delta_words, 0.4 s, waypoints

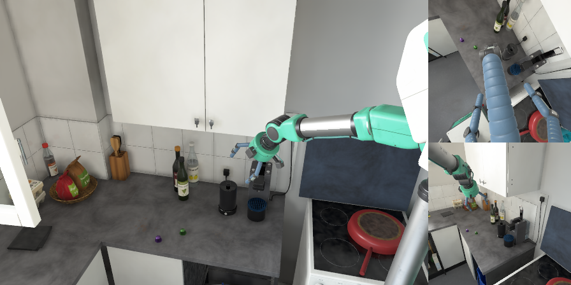R 131 789 1170, -33 83 46, -1 -49 87, 128. Camera 1284, 0 50 87, 100 0 0

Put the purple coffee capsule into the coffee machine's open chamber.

R left 70 down 79 away 3 tipnear 17 cw 18 tipleft 20 close 8
